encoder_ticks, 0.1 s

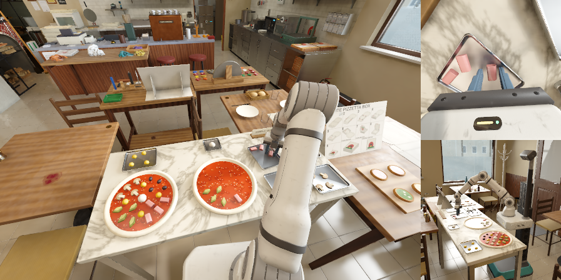R joints 25 42 93 0 44 4, 590 -249 878, 0 -1 -100, -48 -88 0, 35. Torso joints 497. Base. Camera 7 143 1535, 74 -7 -67, -9 -100 0
2333,2529,3108,2044,2551,2092,35,497,0,0,2048

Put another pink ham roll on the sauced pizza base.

2333,2531,3108,2044,2550,2092,19,497,0,0,2048
